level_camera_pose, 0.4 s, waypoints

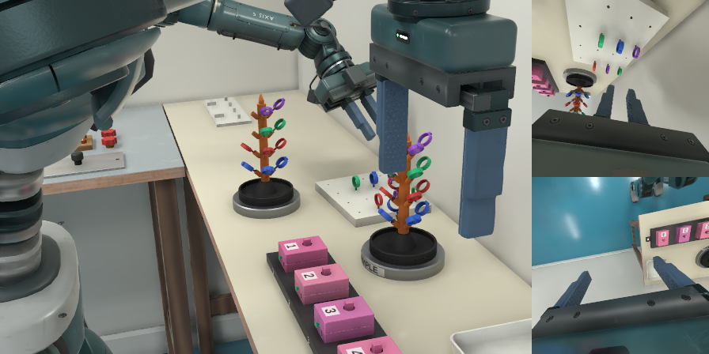R 108 191 452, 0 100 0, -27 0 96, 110. L 178 388 1175, 46 71 -54, 84 -15 52, 23. Base. Camera 515, -2 37 93, 100 5 0
R527548363500600500473500596110 L545597544546571446584485552023 B500500500

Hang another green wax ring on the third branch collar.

L557613528541571442584495554023
